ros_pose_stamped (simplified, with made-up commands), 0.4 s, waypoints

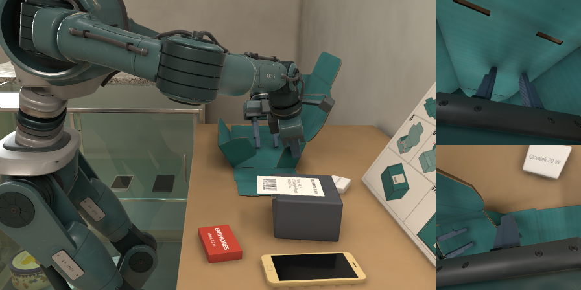R 538 -128 882, 32 33 -89, -11 -92 -38, 0. L 513 61 838, 2 -51 -86, 100 3 0, 40. Base. Camera 259 -1001 1204, 10 94 -32, 99 -11 1
right_pose: {position: {x: 0.5377, y: -0.1279, z: 0.8818}, orientation: {x: -0.968, y: 0.084, z: -0.149, w: 0.182}}
right_gripper: {position: 0.0000}
left_pose: {position: {x: 0.5125, y: 0.0607, z: 0.8380}, orientation: {x: 0.674, y: 0.690, z: -0.183, w: 0.190}}
left_gripper: {position: 0.0398}
base: {forward: 0.0000, left: 0.0000, turn_left: 0.000}

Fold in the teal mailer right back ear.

right_pose: {position: {x: 0.5231, y: -0.0761, z: 0.8718}, orientation: {x: -0.964, y: 0.079, z: -0.096, w: 0.236}}
right_gripper: {position: 0.0004}
left_pose: {position: {x: 0.5108, y: 0.0610, z: 0.8200}, orientation: {x: 0.679, y: 0.689, z: -0.174, w: 0.183}}
left_gripper: {position: 0.0402}
base: {forward: -0.0001, left: -0.0001, turn_left: 0.000}
